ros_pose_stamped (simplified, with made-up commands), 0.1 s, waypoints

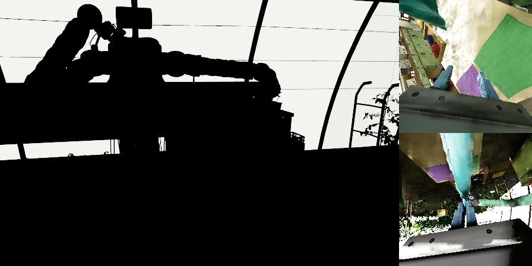R 691 -1 1328, 0 77 -64, -100 -1 0, 5. L 686 481 1037, 24 -66 -71, -24 67 -70, 58. Base. Camera 1862 -8 1282, -95 22 -23, 22 98 1
right_pose: {position: {x: 0.6914, y: -0.0012, z: 1.3282}, orientation: {x: -0.643, y: 0.639, z: 0.299, w: 0.298}}
right_gripper: {position: 0.0054}
left_pose: {position: {x: 0.6857, y: 0.4806, z: 1.0372}, orientation: {x: -0.160, y: 0.911, z: -0.375, w: 0.066}}
left_gripper: {position: 0.0582}
base: {forward: 0.0000, left: 0.0000, turn_left: 0.000}

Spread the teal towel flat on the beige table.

right_pose: {position: {x: 0.6908, y: -0.0168, z: 1.3283}, orientation: {x: -0.640, y: 0.642, z: 0.297, w: 0.299}}
right_gripper: {position: 0.0071}
left_pose: {position: {x: 0.6855, y: 0.4804, z: 1.0374}, orientation: {x: -0.160, y: 0.911, z: -0.375, w: 0.066}}
left_gripper: {position: 0.0587}
base: {forward: 0.0000, left: 0.0000, turn_left: 0.001}
